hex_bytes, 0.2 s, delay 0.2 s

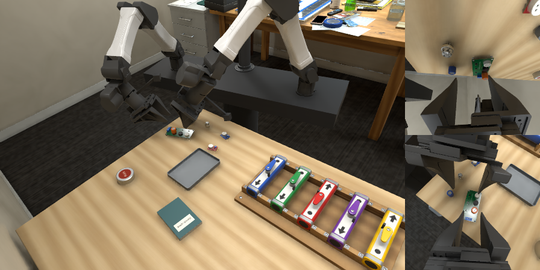R -191 574 800, 57 81 -12, -20 -1 -98, 36. L -110 604 806, -62 76 19, -30 0 -95, 68. Camera 655, -7 64 76, 99 10 0

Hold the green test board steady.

7CE8238DF80782D81E8518358B289182482A82C17E
